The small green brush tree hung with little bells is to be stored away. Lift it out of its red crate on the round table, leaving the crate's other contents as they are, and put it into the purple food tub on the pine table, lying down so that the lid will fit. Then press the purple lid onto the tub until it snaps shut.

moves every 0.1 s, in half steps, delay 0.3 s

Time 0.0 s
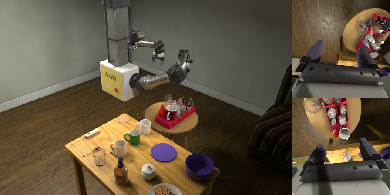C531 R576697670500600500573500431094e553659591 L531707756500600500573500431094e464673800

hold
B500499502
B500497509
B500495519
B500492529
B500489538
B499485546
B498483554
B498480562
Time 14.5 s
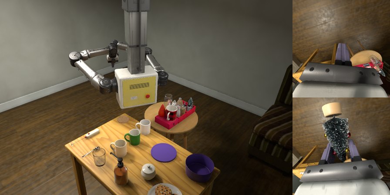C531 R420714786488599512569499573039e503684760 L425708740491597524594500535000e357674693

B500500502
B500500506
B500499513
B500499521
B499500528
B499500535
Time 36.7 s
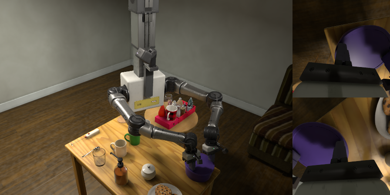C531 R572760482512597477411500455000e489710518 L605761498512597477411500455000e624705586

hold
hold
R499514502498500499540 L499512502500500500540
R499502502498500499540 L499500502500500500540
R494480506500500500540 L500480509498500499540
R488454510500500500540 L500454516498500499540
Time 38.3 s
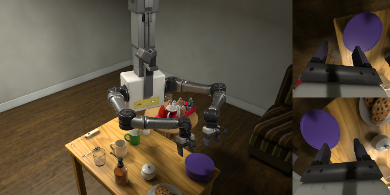C531 R562736490512597477411500455070e475695513 L605737512512596476411500455072e631693598

hold
hold
hold
L498502499
hold
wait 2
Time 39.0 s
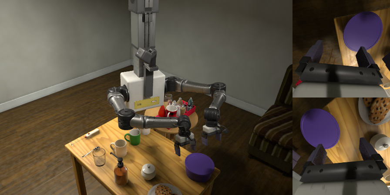C531 R561735490512597477411500455094e475695513 L605736512511597477411500455094e631692598

hold
hold
hold
hold
hold
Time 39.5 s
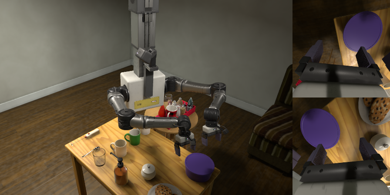C531 R561735490512597477411500455094e475695513 L605736512511597477411500455094e631693598

hold
hold
hold
hold
hold
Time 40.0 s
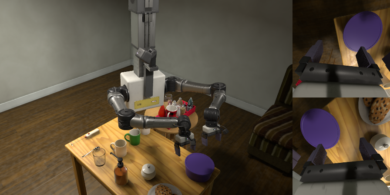C531 R561735490512597477411500455094e475695513 L605736512511597477411500455094e631693598

done
